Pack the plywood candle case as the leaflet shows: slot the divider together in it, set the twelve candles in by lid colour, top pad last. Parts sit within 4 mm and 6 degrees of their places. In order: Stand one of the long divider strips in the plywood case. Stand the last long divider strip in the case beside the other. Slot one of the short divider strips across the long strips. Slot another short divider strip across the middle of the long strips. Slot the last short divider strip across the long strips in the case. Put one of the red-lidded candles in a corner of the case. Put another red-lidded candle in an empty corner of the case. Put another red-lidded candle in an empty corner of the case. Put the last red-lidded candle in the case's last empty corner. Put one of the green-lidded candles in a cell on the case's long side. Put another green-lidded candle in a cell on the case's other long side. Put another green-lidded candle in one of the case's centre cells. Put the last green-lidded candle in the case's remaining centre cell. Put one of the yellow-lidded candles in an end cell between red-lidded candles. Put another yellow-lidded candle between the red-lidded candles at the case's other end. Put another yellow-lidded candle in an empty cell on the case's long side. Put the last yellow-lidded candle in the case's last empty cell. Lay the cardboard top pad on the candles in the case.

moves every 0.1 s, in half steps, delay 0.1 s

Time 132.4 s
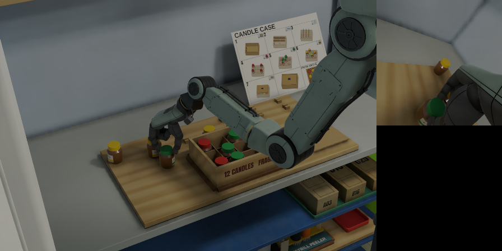C532 R470734593499600500406499533022t520527649i520585650m508552589r487548579e556687523

Rt500501500i499500500
Rt500508498i500494499m500500499r500500499
Rt501514497i502489497m500500496r500500496
R500498500t501516497i502485497
R500486500m500500496r500500496
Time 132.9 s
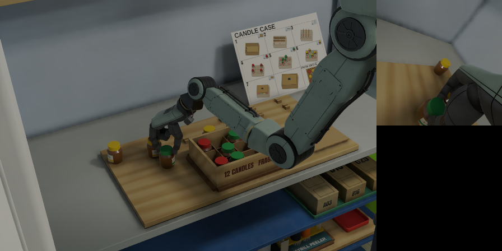C532 R470734593499600500406499533019t520529648i520584650m508552587r487548577e556688523

R500468500t501515497m500500496r500500497
R502438501m500500496r500500497
R507414500m500500496r500501497
R528408501
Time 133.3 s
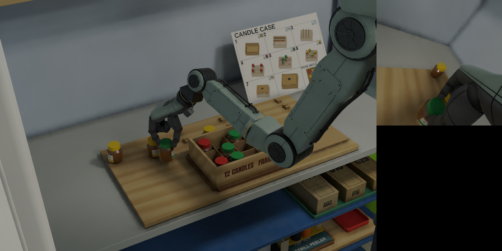C532 R470725593499600501406499533019t520530649i520584650m508552582r487549573e555687523

R554420504m500500496r500501497
R587448505
R613476505m500501497r500501497
R626494506
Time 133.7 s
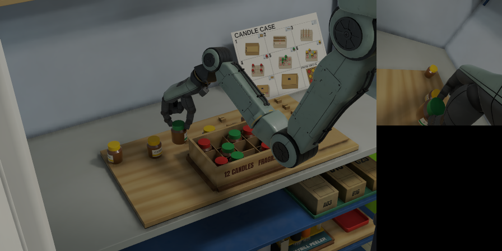C532 R484710594499600501406498533019t520530649i520584650m508552578r487550570e559688524

R631500506
R631502506m500501499r500501499
R629502505
R617504505
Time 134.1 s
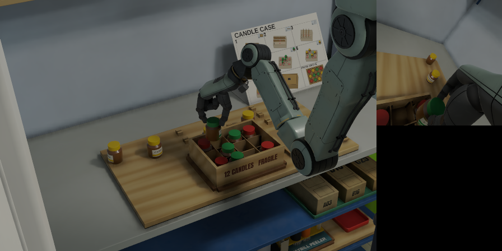C532 R513710595498600501406498533020t520530649i520584650m508554576r487551568e571692519

R601504505
R572502503
R544500502
R521500501
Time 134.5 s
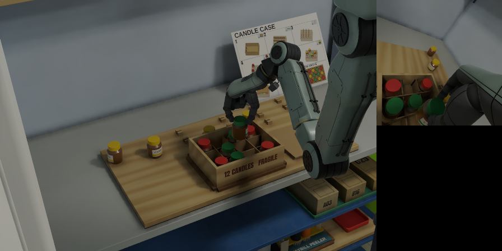C532 R532711596498600501406498533020t520530649i520583650m508554576r487551568e578693516

hold
hold
hold
R502510501498500499500
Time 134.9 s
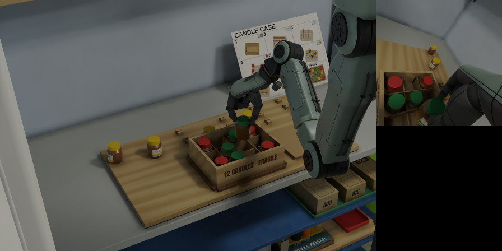C532 R533711596499600500406499533020t520530649i520584650m508554576r487551568e578693516

R502520501497500501500
R503534499
R501542498
R501546498500500500500
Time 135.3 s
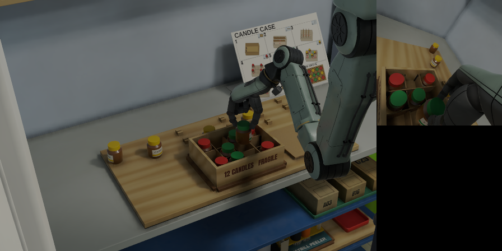C532 R533717596499600499406500533020t520530649i520584650m508554576r487551568e579694515

R500546500
R502548501
R502544501
R500536500
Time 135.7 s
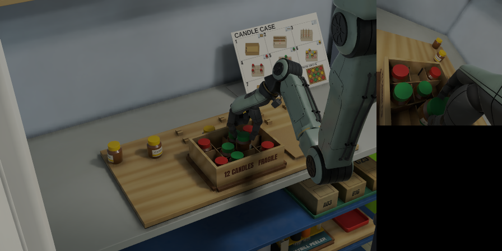C532 R534727596499600498406500533020t520530649i520584650m508554576r487551568e579694511

R500526500t501511498i502489498
R501516498t500504499i500496499
Rt500499500i500501500
hold
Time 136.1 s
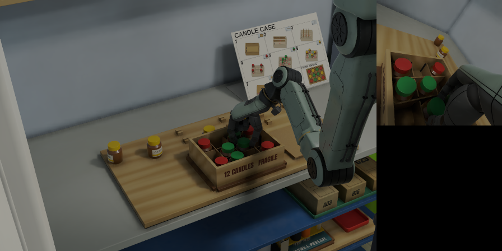C532 R534732596499600499406499533021t520529649i520584650m508554576r487551568e580695509

Rt500499500i500501500
Ri500501500
Rt500497500i500503500
Rt500496500i500503500
R500498500i500502500
R500486500m500499506r500498505
R499472502i500501500m500499507r500497508
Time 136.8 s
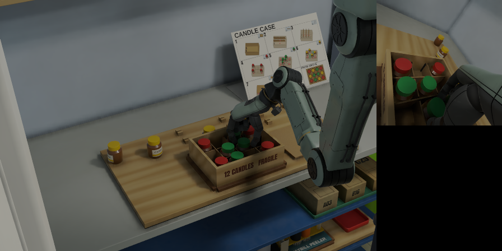C532 R534732596499600499406500533028t519524649i520588650m508554576r487551568e580695509

R501458513500504500500t500497500i500503500m500500507r500497508
R505452527500510500500m500500507r500499507
R509466553500520500500t500497500m500500506
R515486578498530499500m500499505
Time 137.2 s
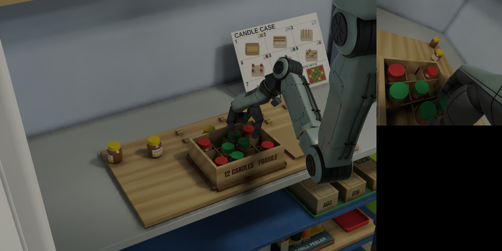C532 R534724599499600499407499536031t519522649i520591650m508553584r487548577e579694513

R518498596500536500500r500500501
R518500606501538498500r500500501
R519500609501540498500m500500501
R518500606504540498500
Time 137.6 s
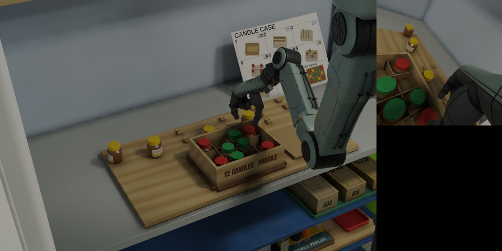C532 R538722619499600498419500559032t519521649i520591650m508552589r487548579e578690525

R518504596504536498500
R515508581504532498500
R509516553503520499500
R505520527503510499500
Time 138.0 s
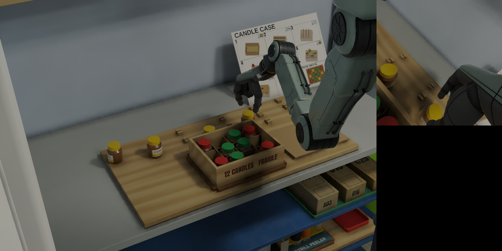C532 R542723640500600498438501578032t519521649i520591650m508552590r487548580e576685537

R502514508
hold
R501502498503500499500
R500500500
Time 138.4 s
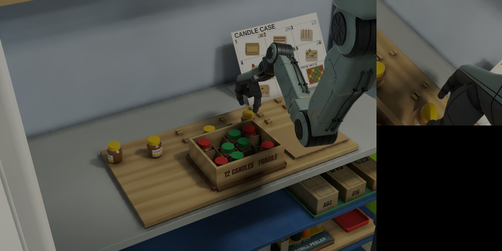C532 R542726643500600499441501581032t519521649i520591650m508552590r487548580e576684538

R500502500t500502500i500498500
R500508500t500503500i500497500
R501518498t501508499i501492499m500500497r500500498
R501526498t500501500i500499500m500501500r500501500
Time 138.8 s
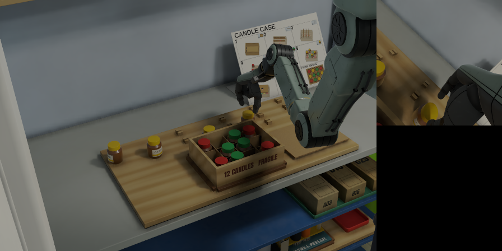C532 R542727643500600500441500581030t519522649i520590650m508552590r487548580e576685538

R502530501t500501500i500499500m500500501r500500501
R502526501502502501500t500502500i500498500m500500502r500500501
R500518500t500504500i500496500
R499512497t500504500i500496500
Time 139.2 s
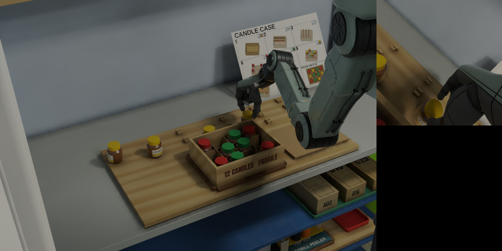C532 R543733643500600500442500581026t520525649i520587650m508552590r487548580e576685537

Rt500504500i500496500
R500502500t500501500i500498500
Rt501506499i501492499m500500498r500500498
Rt501512497i502487497m500499496r500500496
Rt501514497i502486497
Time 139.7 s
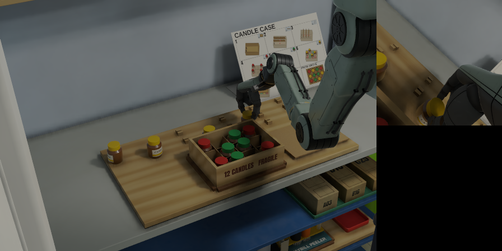C532 R542734643500600501442499582021t520528649i520584650m508552589r487548579e576685536

R500498500t501515497i502485497m500500496r500500496
R500486500t501515497m500500496r500500497
R498468499m500500496r500500497
R500436496i502485496m500500496r500501497
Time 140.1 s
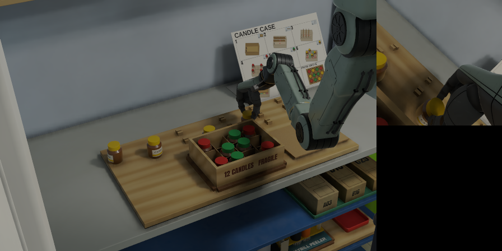C532 R543733643500600501442499582019t520529648i520583650m508552584r487548574e576685536

R501410487500504500500
R503404469500516500500m500500496r500501497
R504414446498526499500
R507444422498536499500m500501497r500501497
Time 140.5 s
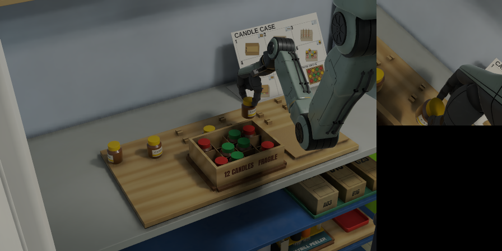C532 R543716640500600501447499585019t520529648i520583650m508552580r487550571e576686535

R507474405498544499500
R509496399497548501500
R510504402498548499500m500502499r500501499
R510508409498544499500
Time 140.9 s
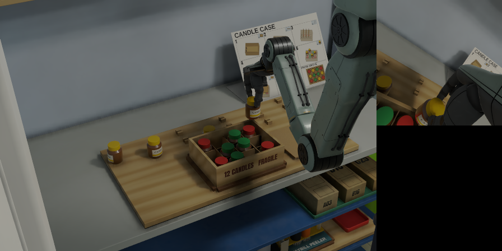C532 R545709621500600501475499597020t520529648i520583650m508553577r487550568e576692519

R508508420498538499500
R506506445498528499500
R504504467498518499500
R502502485
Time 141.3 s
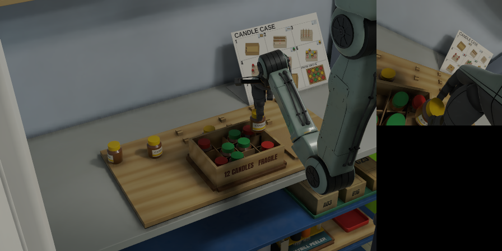C532 R546710604500600502503498600020t520529648i520583650m508554576r487551568e578695503

hold
hold
hold
R501508498498502503500
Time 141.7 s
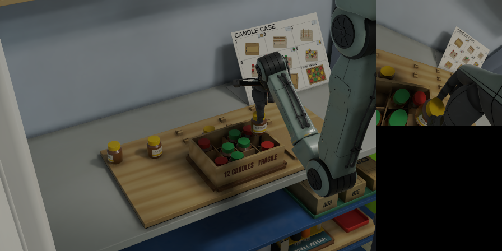C532 R547711602501600501507499600020t520529648i520583650m508555576r487551568e578696502

R501520498497502505500
R501534498
R501542498
R501546498
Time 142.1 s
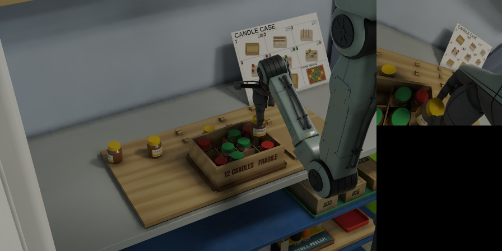C532 R547715602498600499508501600020t520529648i520583650m508555576r487551568e579696501

R500548500
R498546499
R498544499
R498538499
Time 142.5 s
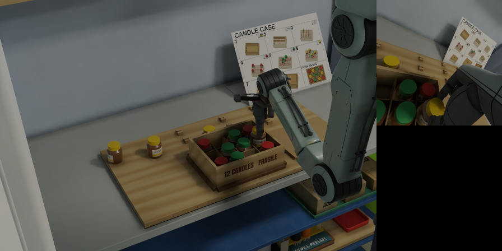C532 R547725602499600499508501600020t520529648i520583650m508555576r487551568e581696497

R500528500t501512498i501489498
R500514500t500504499i500496499
Rt500499500i500501500
R500502500
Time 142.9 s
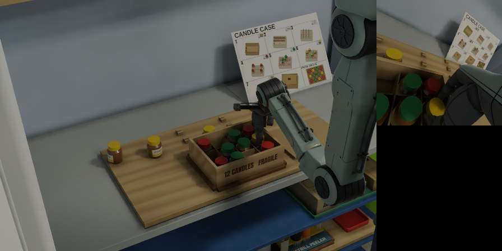C532 R547732602498600499508501600021t520528649i520583650m508555576r487551568e581696495

Ri500501500
Rt500499500i500501500
Rt500497500i500503500
Rt500497500i500503500
R500498500
R500488500m500499503r500499503
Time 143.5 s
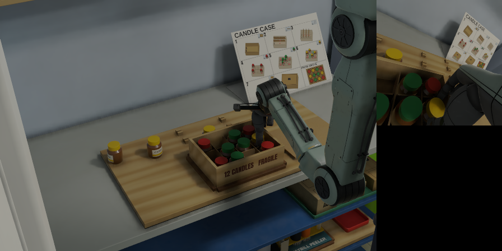C532 R547732602498600499508501600027t519525649i520587650m508555576r487551568e581696495

R500474500t500499500i500502500
R490458501t500496500i499504500m500498507r500499506
R474450500499498502500m500499508r500499506
R445468501498492503500m500499508r500499506
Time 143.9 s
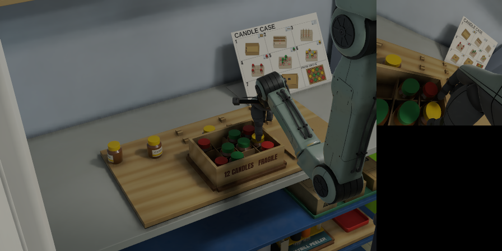C532 R545725602498600500507500600030t519522649i520590650m508553581r487550572e581696496

R416490502498488503500t500499500i500501500m500500506r500499506
R397500502500488504500r500499504
R386502501498486506500m500500502
R380504500498484506500
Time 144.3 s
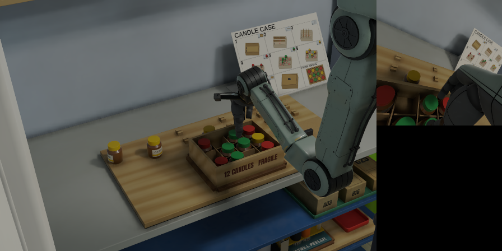C532 R526723602496600499499501600032t519520649i519592650m508552589r487549579e576695503

R379504502500484507500
R379504502499484509500
R379504502499484509500
R379504502500486507500
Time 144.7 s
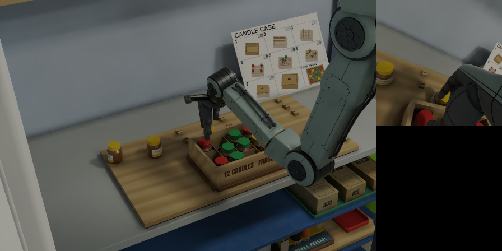C532 R499724602492600497487502599032t519520649i519592650m508552589r487548579e567693511

R379504502500486507500
R380504503499484509500
R380504503499484509500
R379502502500484507500
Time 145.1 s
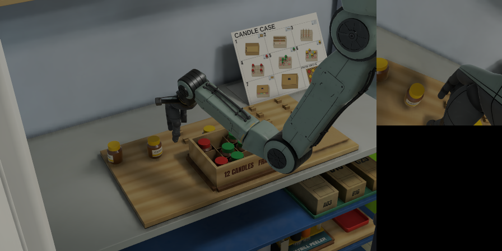C532 R472725603488599495475502597032t519520649i519592650m508552589r487548579e554688519

R379502502500484507500
R380504503499486509500
R383504502499486509500
R393502501500486507500
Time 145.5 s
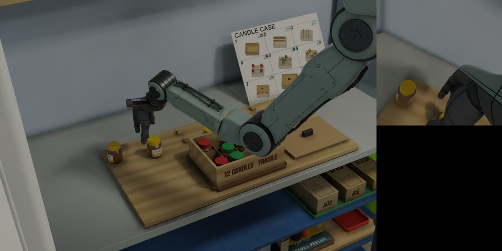C532 R445726603485598492464502593032t519520649i519592650m508552589r487548579e539679527

R409502502500488507500
R435500502
R463500503501496506500
R485500502
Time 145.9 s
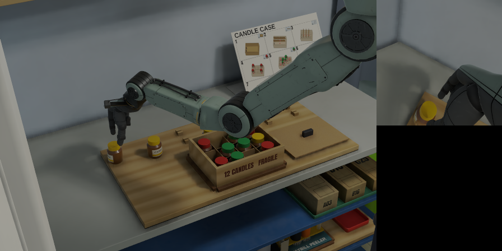C532 R428726603482598491458501591032t519520649i519592650m508552589r487548579e525668532

hold
hold
hold
hold
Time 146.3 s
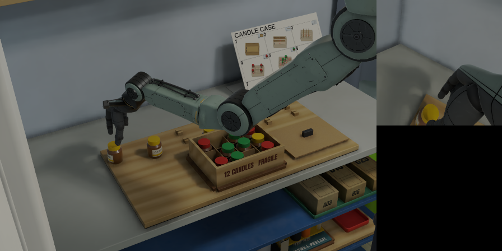C532 R427726603481598491457500590032t519520649i519592650m508552589r487548579e524667533

hold
R501508498t500501500i500499500
R499518497t501505500i501495500m500500499
R499526497t500501500i500499500m500500501
R499528497501500498500t500503500i500498500m499500500
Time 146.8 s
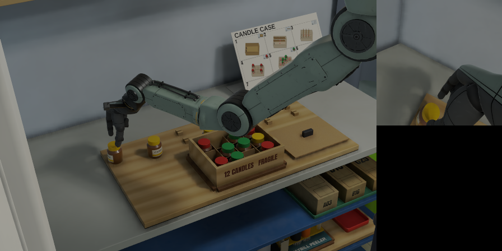C532 R427728603481598491457500590031t519522649i520590650m508552589r487548579e525667533

R501526498t500507499i500493499m500500499r500500498
R500520500t500503500i500496500m500501500r500500501
R500512500t500504500i500496500r500500501
Rt500502500i500502500m500500501
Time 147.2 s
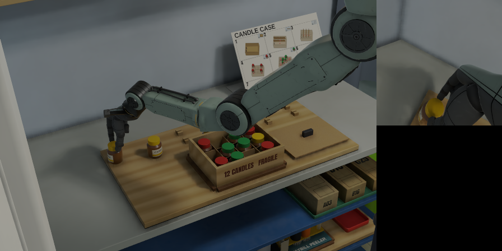C532 R426734602482598491457500590022t520527648i520585650m508552588r487548578e524666533

Rt500503500
Rt500504500
Ri500495499r500500499
Rt501509498i501489498m500500497r500500496
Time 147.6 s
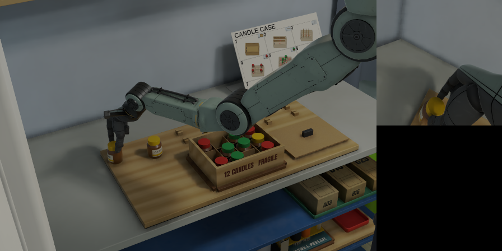C532 R426734602482598491457500590021t520529649i520587650m508552589r487548580e524666533

Rt501513497i502484497m500500496
R500488500r500500496
R500470500t501514497m500500496r500500497
R500440500m500500496r500500497
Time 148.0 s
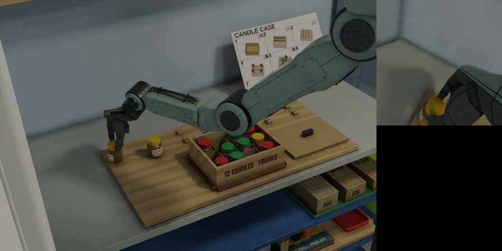C532 R427732602482598491457500590019t520530648i520583649m508552585r487548575e524666533

R506418499m500500496r500500497
R521414497500496500500m500500496r500501497
R539422494498492499500
R562446487498488499500m500500496r500501497
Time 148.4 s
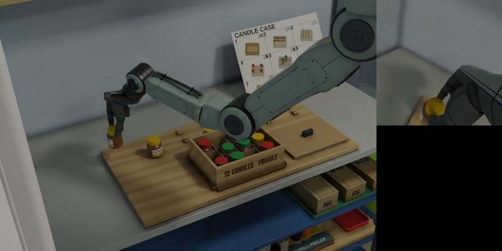C532 R430716602481598491455499589019t519530648i520583649m508552580r487549572e526669532

R582468483498484499500
R599488477498480499500m500501497r500501497
R609494477498478499500
R616500476498478499500
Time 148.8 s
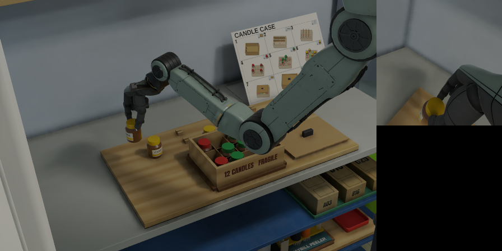C532 R448710597483598489445499583019t519530648i520583649m508553577r487550568e539679528

R618502475498478499500m500501499r500501499
R618502475498478499500
R618502475498478499500
R618502475497478498500
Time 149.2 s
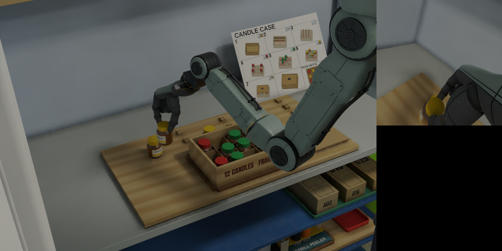C532 R474710592484598487432499573020t519530648i520583649m508554575r487551567e556688521

R618502475497476498500
R609502477498478499500
R598502479498482499500
R576502484498486499500
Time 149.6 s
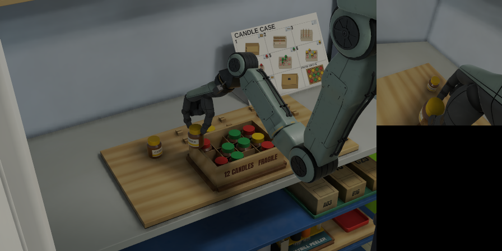C532 R498710586486598485421499562020t519530648i520583649m508554575r487551567e569693514

R550500489498490499500
R527500495498494496500
R510500499
R502500501498498499500
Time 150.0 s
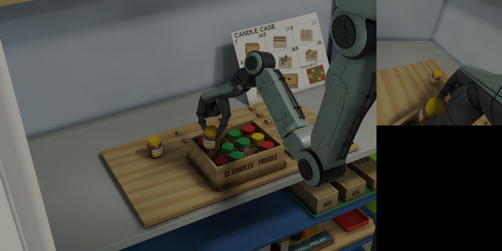C532 R508711584488598483418500557020t519530648i520583649m508554575r487551567e574694511

hold
hold
R501508498498500499500
R501522498
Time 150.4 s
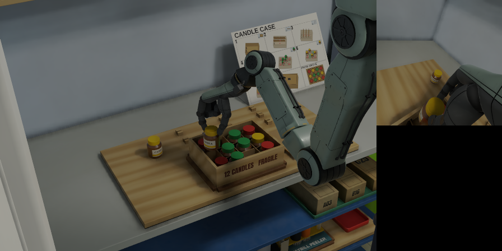C532 R508711584489598483417500556020t519530648i520583649m508554575r487551567e574694511

R500534500497500501500
R500542500
R500546500
R500546500t502514497
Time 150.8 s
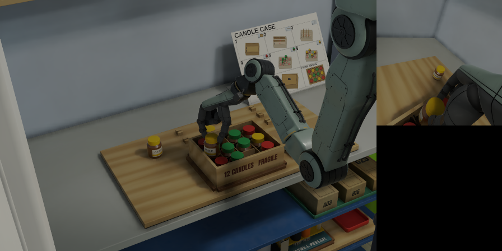C532 R508719584489597481417501556020t519530648i520583649m508554575r487551567e575694509

R501548498
R503546499
R502536501
R502526501t502511497i501490498
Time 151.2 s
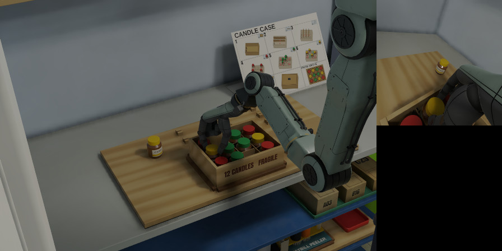C532 R508729584489597481417501556020t519530648i520583649m508554575r487551567e576695506

R500516500t500504499i500497499
R500506500t500499500i500501500
hold
Rt500499500i500501500
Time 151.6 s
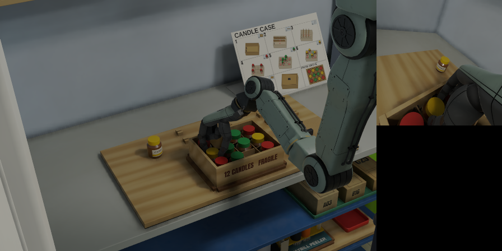C532 R508732584488597481417501556022t520528649i520584649m508554575r487551567e577695505

Ri500501500
Rt500498500i500503500
R500498500i500502500
R500488500t500498500i500501500
R497474501500502500500t500497500i500501500m500499503r500499503
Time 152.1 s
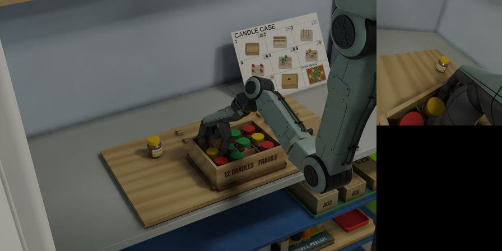C532 R508732584489598481417501556025t519527649i520587649m508554575r487551567e577695505

R492458505500504500500t500494500i500504500m500499507r500498507
R483452508500508500500t500495500r500497508
R462468519500518500500m500500507r500498508
R441490529500526500500m500500507r500499506
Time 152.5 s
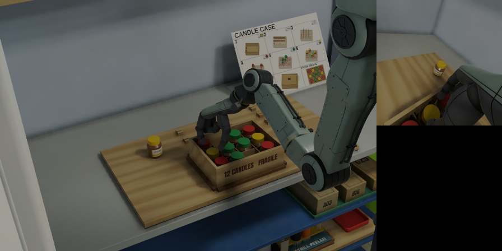C532 R506724585488598482419501559031t519522649i520590649m508553581r487549573e575695507

R424502535500532500500m500500506
R412506542503538499500m500500504
R411508543503540499500
R411506543502540501500
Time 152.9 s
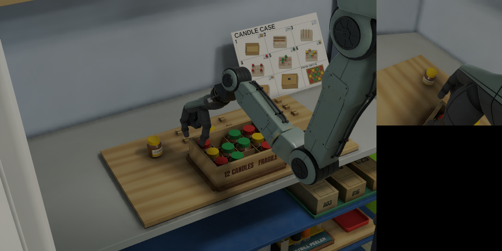C532 R491724593485598485435502576032t519521648i520591649m508553588r487548579e568693513

R410506542503542502500
R411506541504540500500r500500501
R420506537504536500500
R432506533503530499500
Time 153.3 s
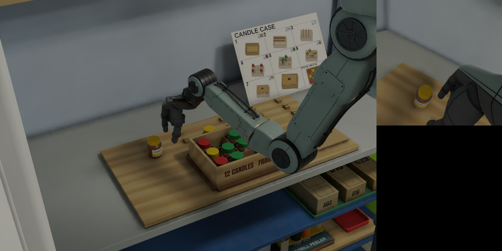C532 R471725602481598491461501592032t519521648i520591649m508553589r487548579e555688520

R453504522503522499500
R473500513502514501500
R489500507
R496500502502502501500
